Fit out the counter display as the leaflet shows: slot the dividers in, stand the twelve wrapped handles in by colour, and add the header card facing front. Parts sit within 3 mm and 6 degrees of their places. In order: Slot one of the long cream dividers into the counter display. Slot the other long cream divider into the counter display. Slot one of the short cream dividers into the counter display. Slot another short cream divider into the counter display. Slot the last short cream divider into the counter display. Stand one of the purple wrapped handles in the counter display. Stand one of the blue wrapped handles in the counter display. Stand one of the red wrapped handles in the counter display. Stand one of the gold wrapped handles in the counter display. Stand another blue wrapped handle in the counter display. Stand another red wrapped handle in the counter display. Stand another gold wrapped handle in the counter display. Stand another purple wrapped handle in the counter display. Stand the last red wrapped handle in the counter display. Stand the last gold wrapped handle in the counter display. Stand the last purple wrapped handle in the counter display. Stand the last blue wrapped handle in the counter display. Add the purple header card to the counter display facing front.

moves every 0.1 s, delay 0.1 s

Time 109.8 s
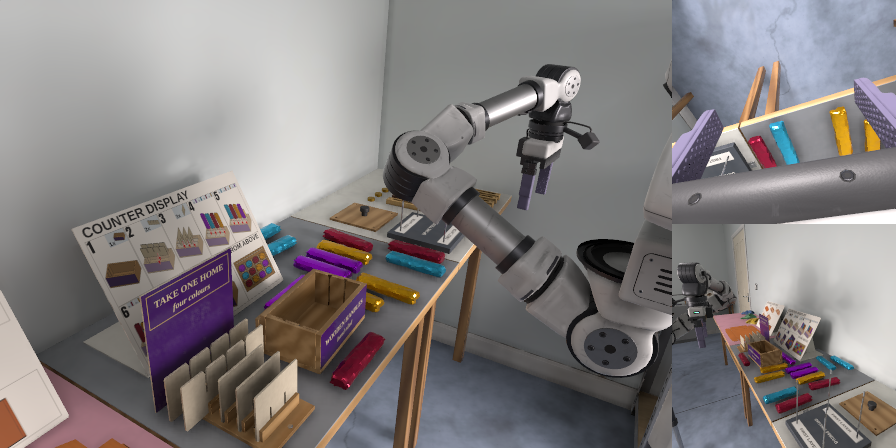C524 R604586486500600500439500421110e532555437

hold
R500498500
R500492500e500492500
R500484500e500483500
R500476500e500476500
R500472500e501474500
R500472500e501475500
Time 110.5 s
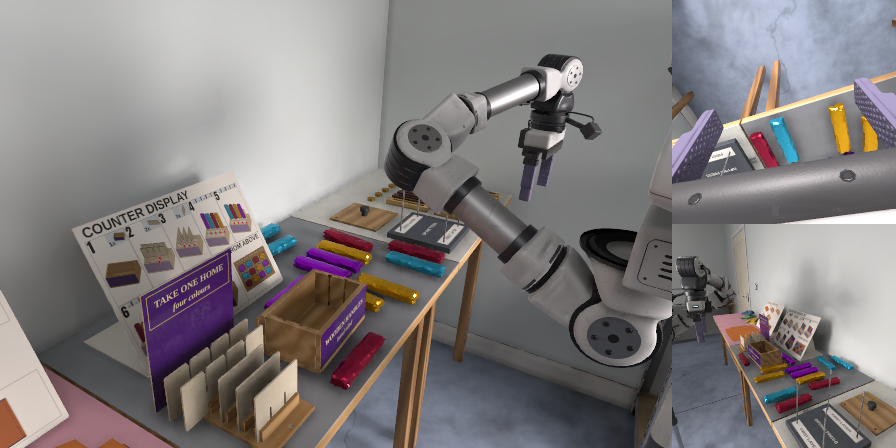C524 R604579486500600500439500421110e533547437

R500474500e501476500
R500478500e500478500
R500478500e500478500
R500479500e500478500
R500478500e500478500
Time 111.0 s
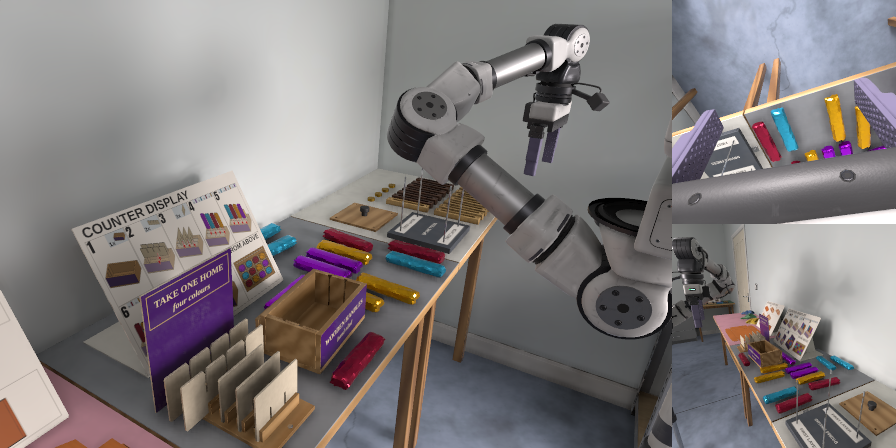C524 R604566486500600500439500421110e533536437

R500481500e499479500
R500487500e498483500
hold
hold
hold
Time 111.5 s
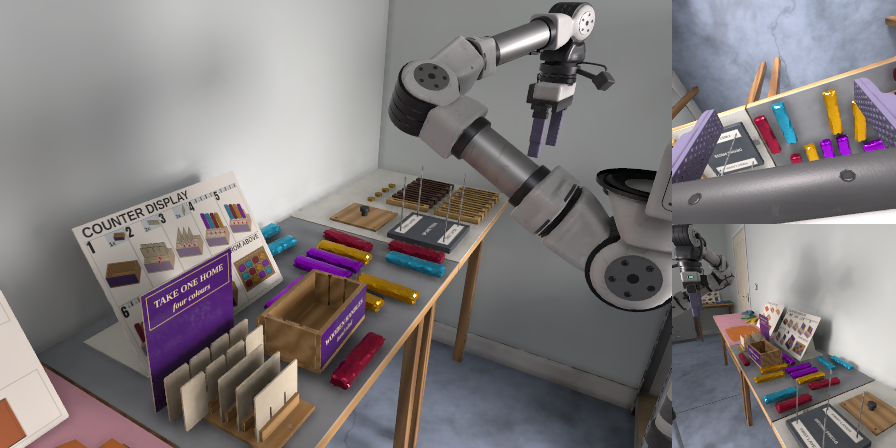C524 R604560486500600500439500421110e532529437

hold
hold
hold
B500498504
B500493514
B501486527
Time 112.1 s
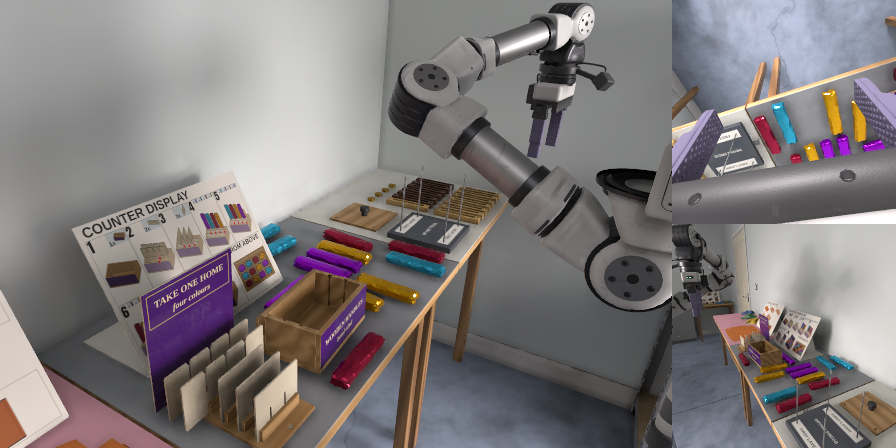C524 R603560486500600500440500420110e532529436

B501479540
B502473552
B502468562
B503464570
B504461576
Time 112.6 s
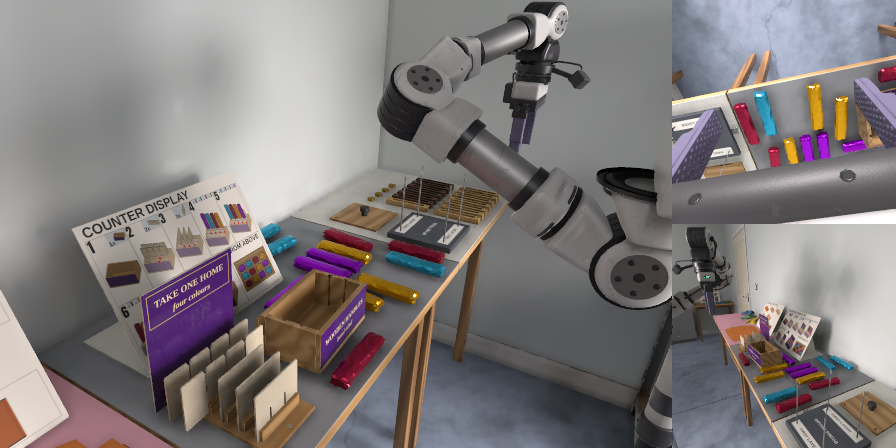C524 R589559488500600500454500411110e526529426

B504459580
B504459581
B504460579
B504462574
B503465568
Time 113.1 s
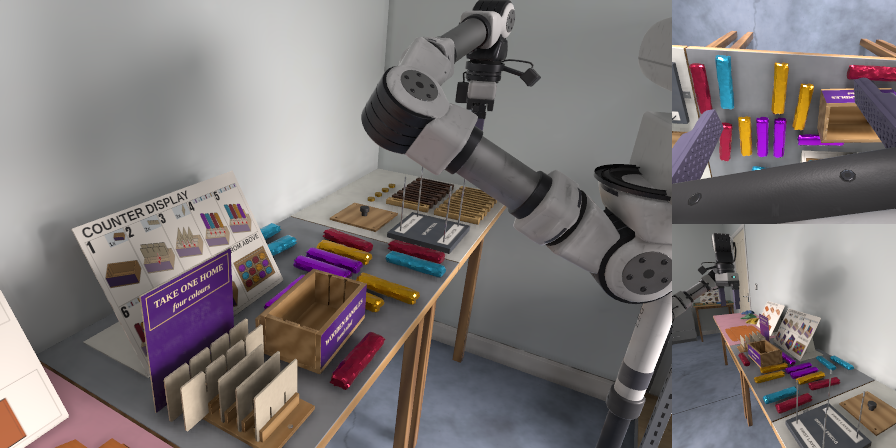C524 R565559485500600500480500402110e521529408

B503470560
B502475550
B501481538
B500487525
hold
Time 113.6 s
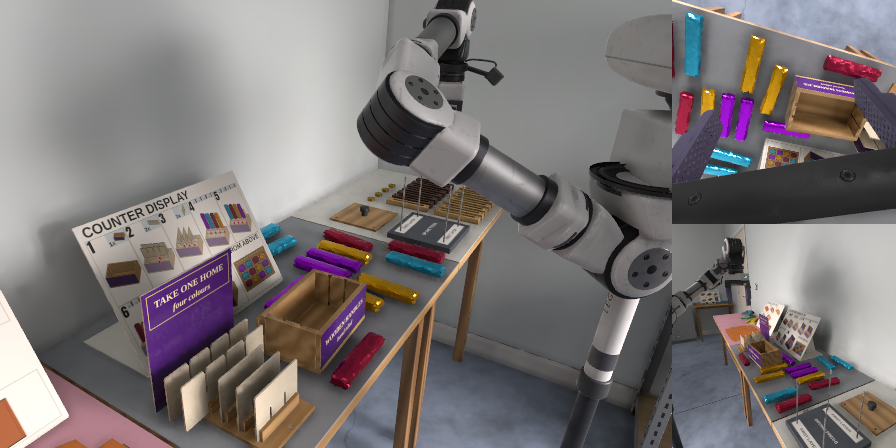C524 R549560480500600500498500400110e520529398

hold
hold
hold
hold
R490505492500496500460
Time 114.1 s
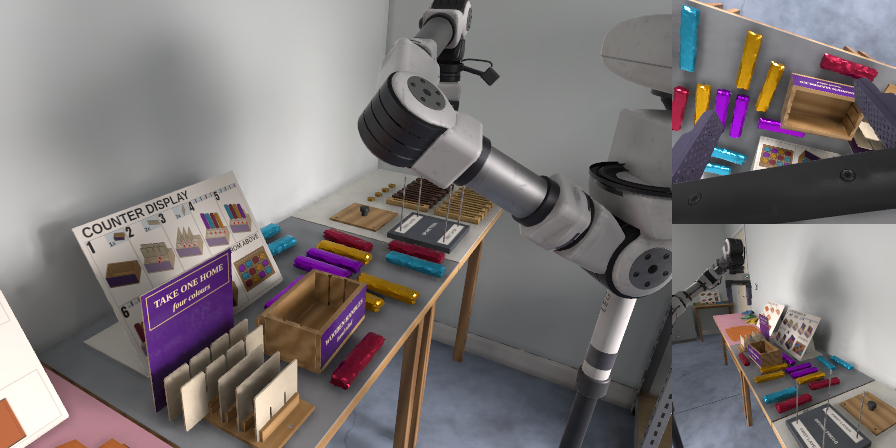C524 R549560479500600500498500400110e520529397

R478509482500492500460
R465515472500488500460
R458517467500485500500
R455519464500484500460
R455519463500483500460
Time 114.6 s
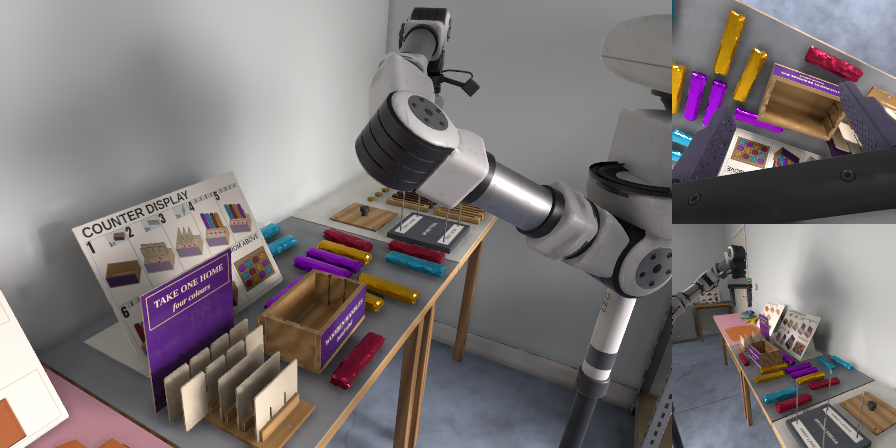C524 R534566468500600500517500401073e520536380

R456519463500484500460
R455519464499484500460
R455519464499484501460
R455519464499483501469e514503469
R455519463500483500500e517496471
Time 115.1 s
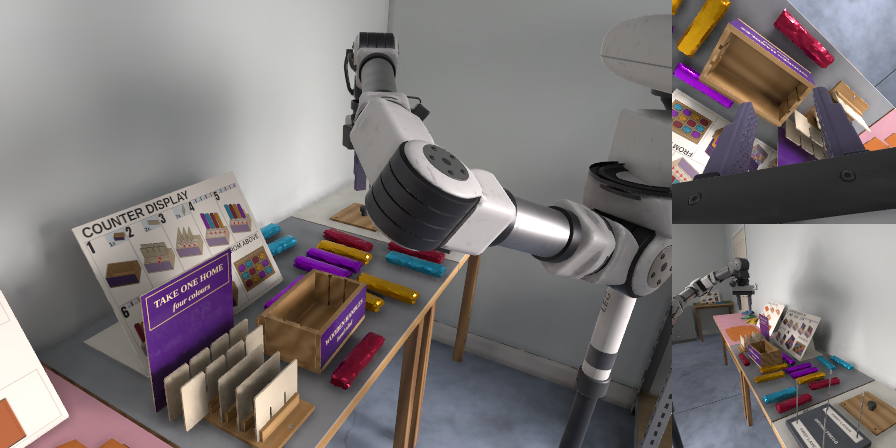C524 R511575450500600500544500410033e524543362

R455519463500484500500e515499475
R455519464500484501500
R455520464500484501500
R455519464500483500500
R456519464500484500500
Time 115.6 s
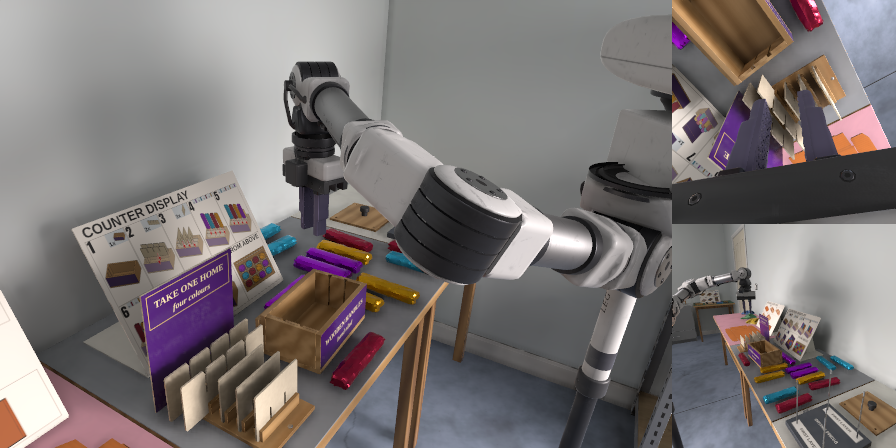C524 R488585432500600500567500426024e528546352

R455519464499484501500
R456519465499484501500
R462517470499486500500
R471513476500489500500
R483507487500494501500
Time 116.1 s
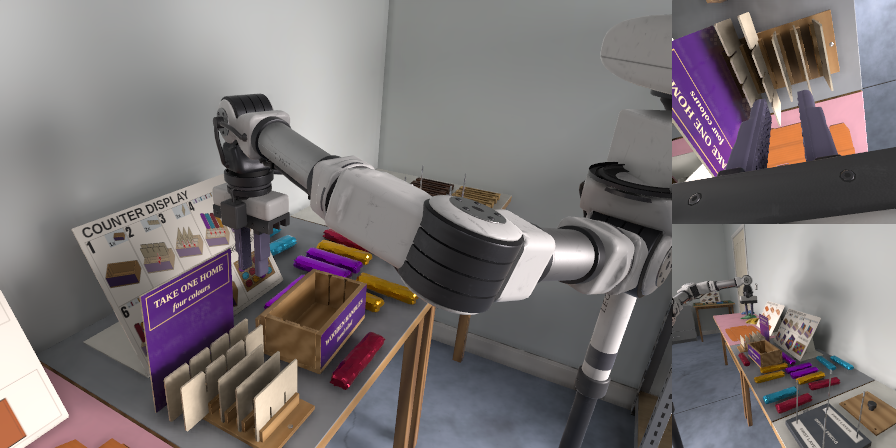C524 R467594416501600500584499447024e528551351

hold
hold
hold
R500500500
R499506501
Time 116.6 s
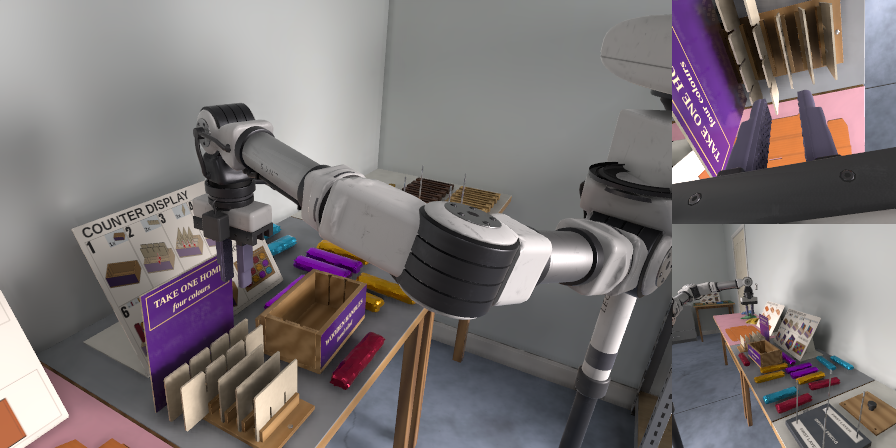C524 R464595414500600500586500450024e528551351

R497516502
R494529504
R492540505500501500500
R491545506
R492546505
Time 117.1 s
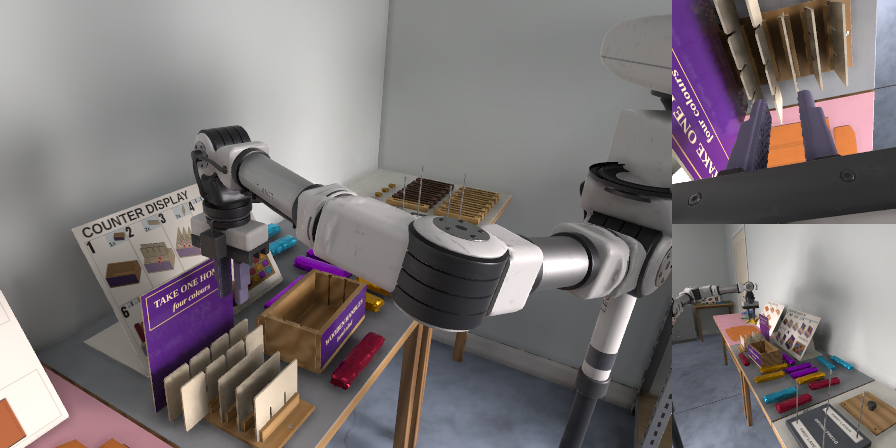C524 R461608415500600500586500449024e525558352

R492544505
R493540504
R494536504500501500500
R496532502
R497527502
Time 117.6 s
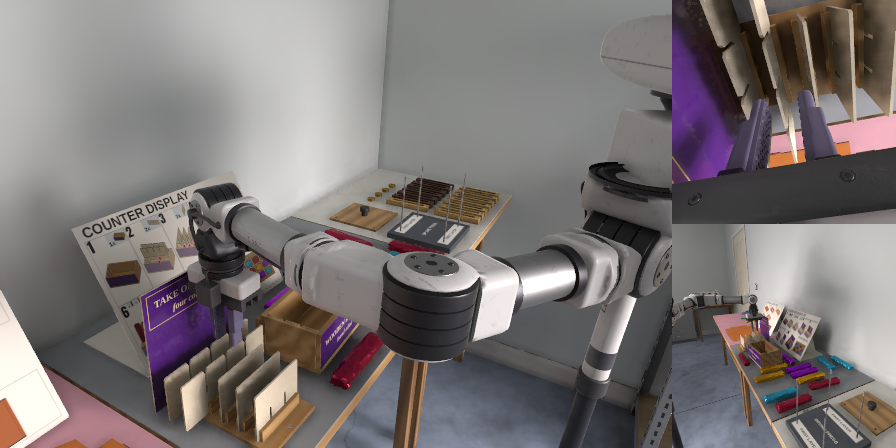C524 R458628418500600500586500448024e523568355

R499524501500500501500
R499518501
hold
hold
R500499500
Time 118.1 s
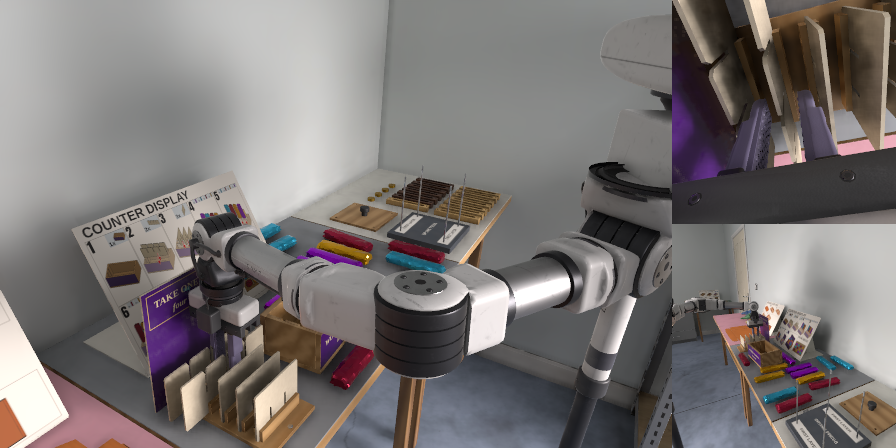C524 R457637418499600500586500448024e522572355

R500499500500500500476
R500500500
hold
hold
hold
hold
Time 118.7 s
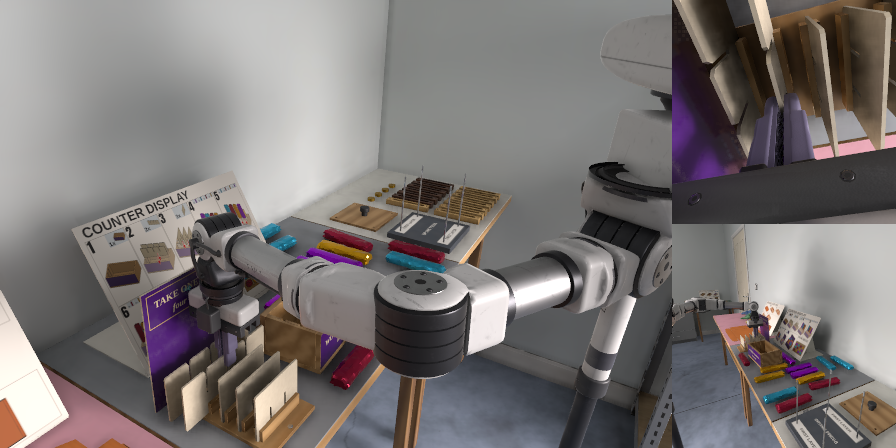C524 R457637418499600500586501448002e522572355

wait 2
R501489499
R501478499
R500465499
R501459500
R503456502
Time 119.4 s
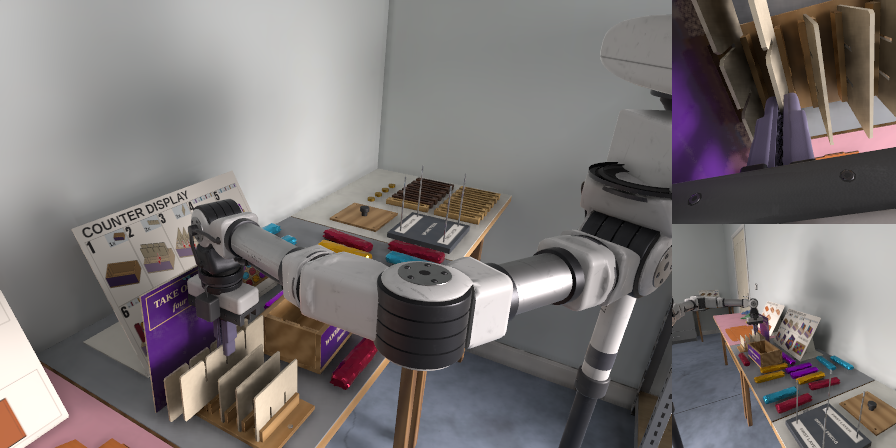C524 R457627418499600500586501448002e523565355

R509459505500499499500
R521465511
R532470518501498499500
R538477527502497499500
R538481535502497499500
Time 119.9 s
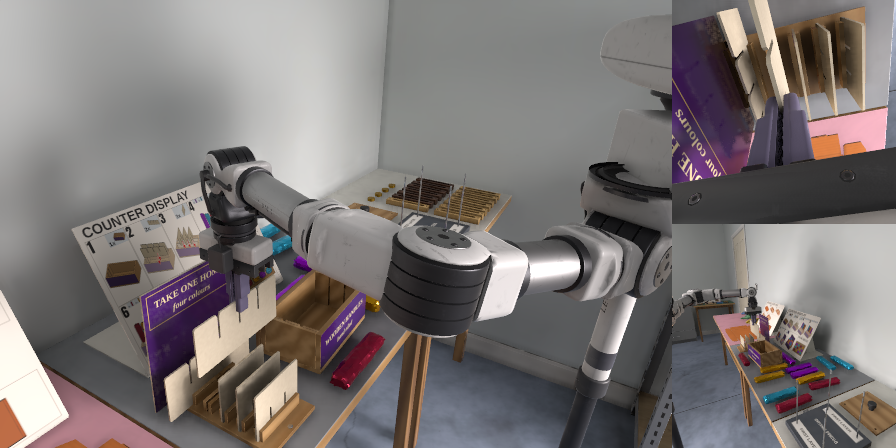C524 R467609423500600501587500450002e525556353

R533488545501498499500
R526492552501498499500
R521496557501498499500
R519497559501498499500
R520498559501498499500
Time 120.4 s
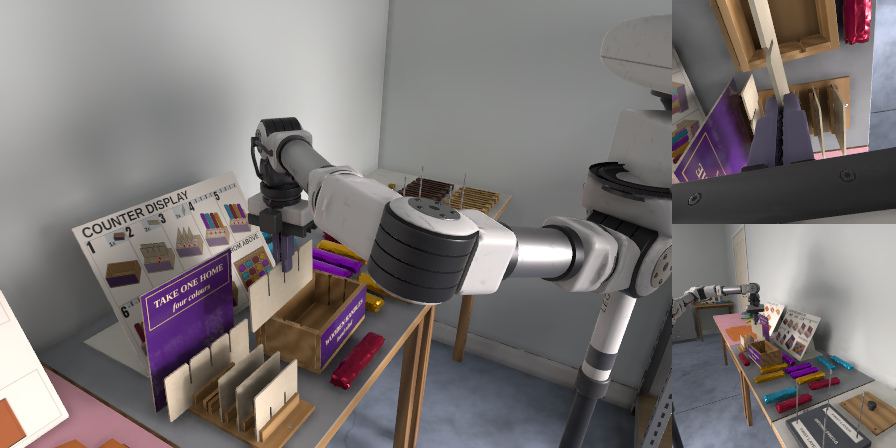C524 R482604447501600502589500454002e519553366

R520500555502498499500
R515510539
R509519521
R503517507501500499500
hold
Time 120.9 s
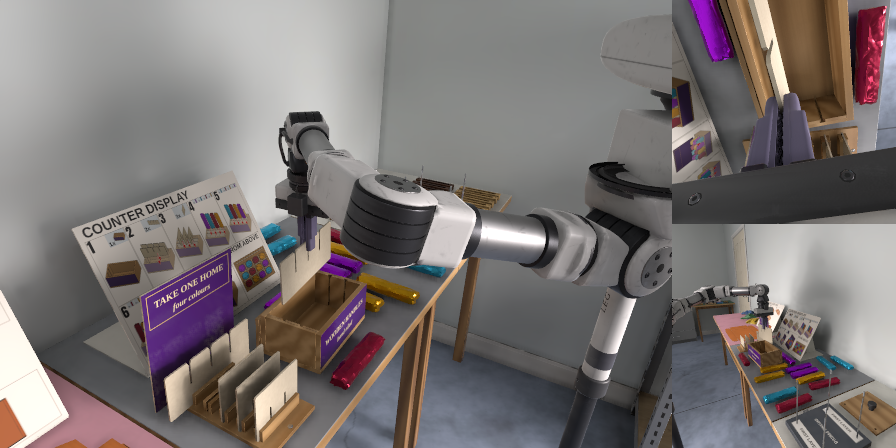C524 R489609467503600504589499455002e514555378

R500501500501500500500
hold
hold
R500507500500500501500
R501513500
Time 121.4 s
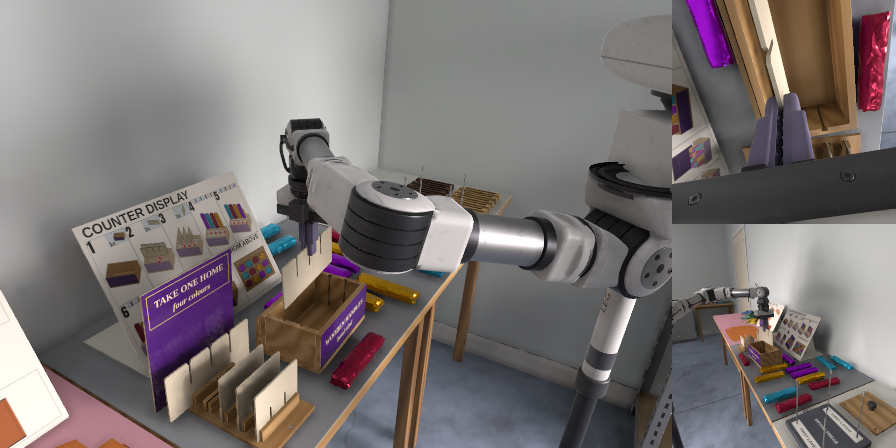C524 R489610467503600505589500455002e514555377

R501516500500501501500
R500513499
R499509498
R499506498
R499506499
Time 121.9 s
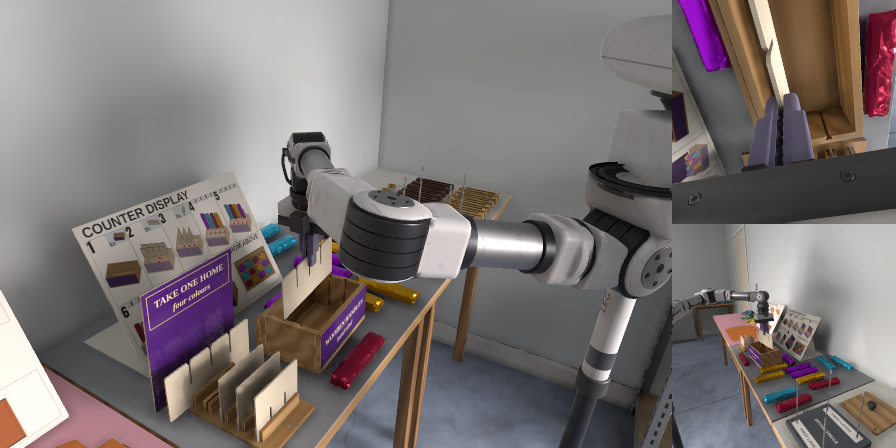C524 R489616467502600505589501455002e514558377

R500510500499500501500
R501517501498500502500
R502524503497500502500
R501530502e496516507
R500531502498500501500
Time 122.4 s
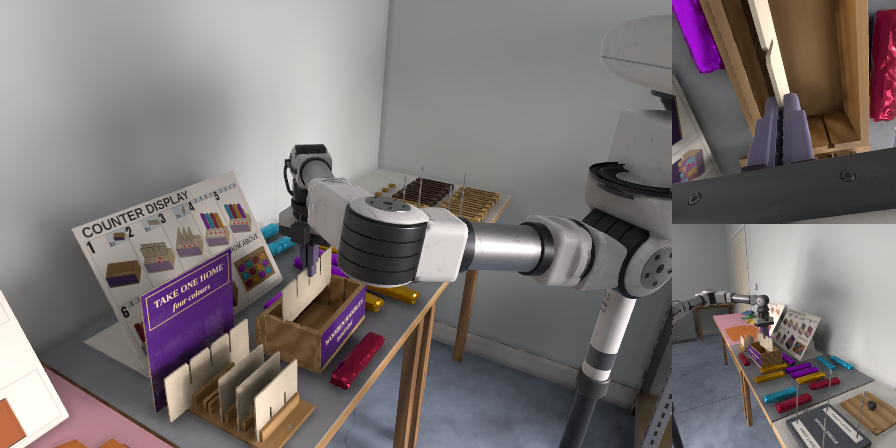C524 R490624467500600502589501455002e513562379

R501527502
R501520502
R501514501
R500510501
hold
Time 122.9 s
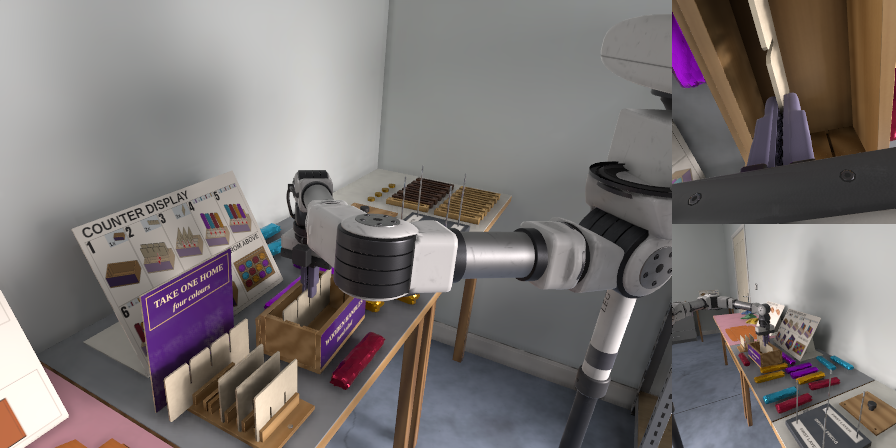C524 R490635467499600500589501455002e512567380

hold
hold
R501500501500500500522
hold
hold
R500499501501500500500
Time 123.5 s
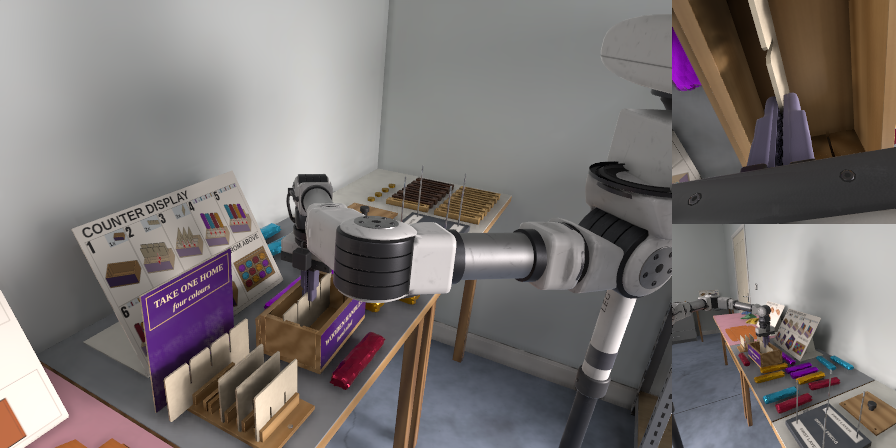C524 R490636467499600500589501455006e512567380

hold
hold
hold
hold
R500488500
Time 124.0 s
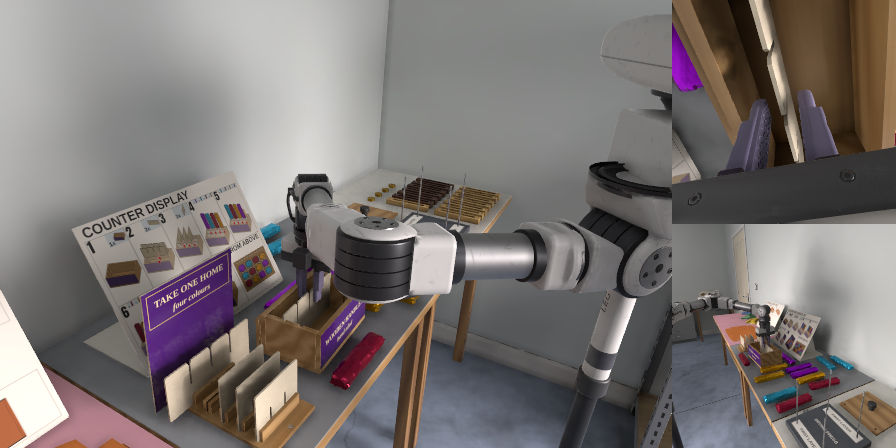C524 R490636468499600500589501455024e512567380

R499476499499500500500
R494472495497500502500
R488477490494501503500
R479485483490502506500
R473490478486502507500
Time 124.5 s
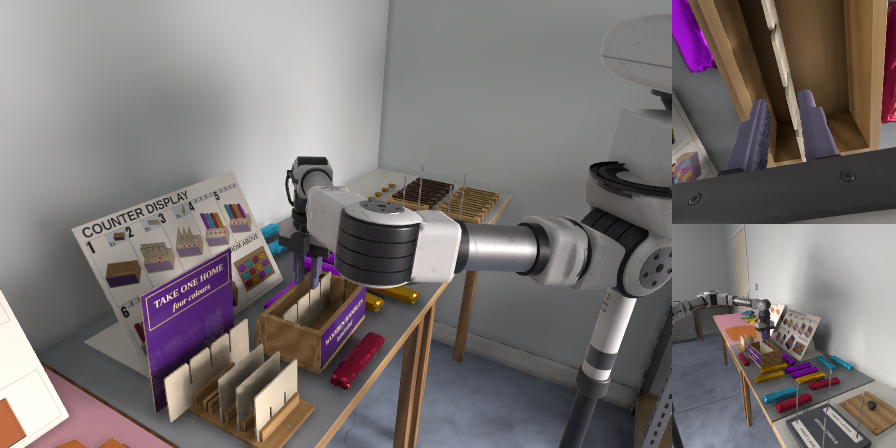C524 R487626465496600495589501454024e513559381

R469493475484502508500
R468493475483502509500
R468493475483503509500
R470493476484503508500
R474494479486502507500
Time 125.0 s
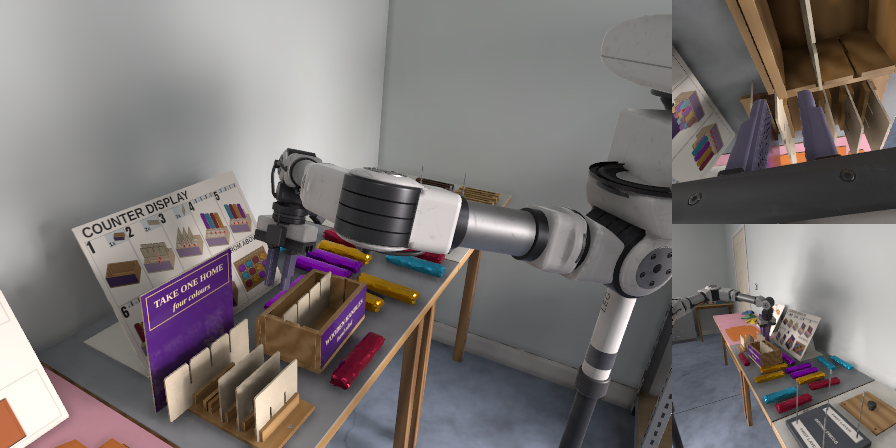C524 R471622453481593469587501450024e513551388

R480495484489501506500
R488497491493501504500
hold
R499499499
hold
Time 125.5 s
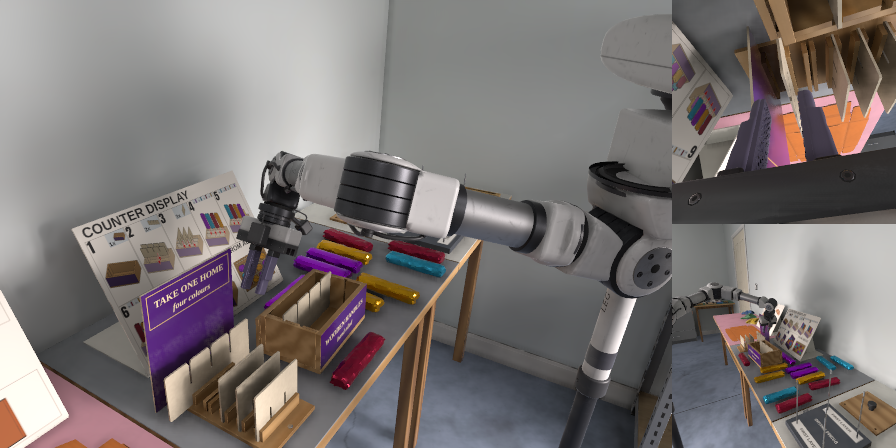C524 R464620448474587457586501448024e513550391

R500500500
R499506498
R497515494
R495522489500499499500
R494523489
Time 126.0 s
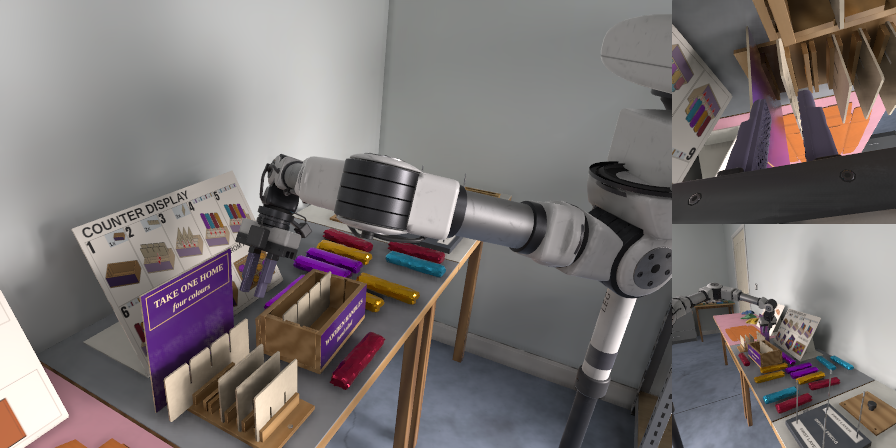C524 R463624446474587457586501448024e513552389

R494521490
R495518491
R496516492
R496515493
R497511495
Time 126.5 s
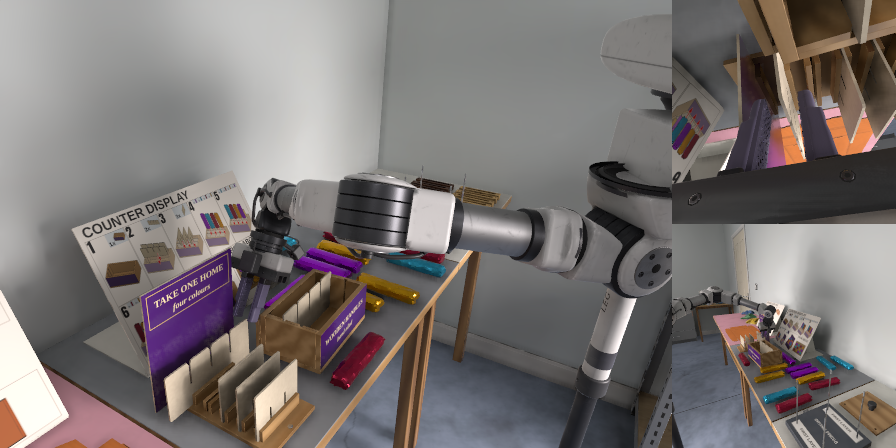C524 R460633441475587457586500449024e512557388

R498506497
hold
R500500500
R500500500500500500476
hold
hold
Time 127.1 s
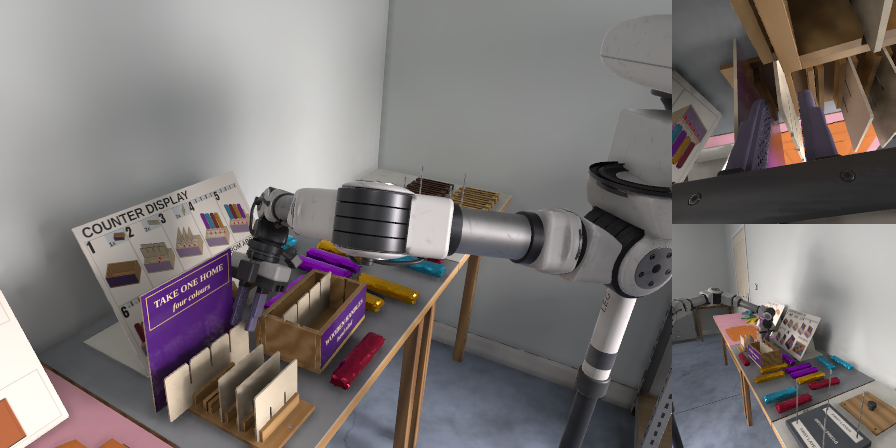C524 R459636440475587457586500449024e512558387

hold
hold
hold
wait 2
R501490501
R502478503
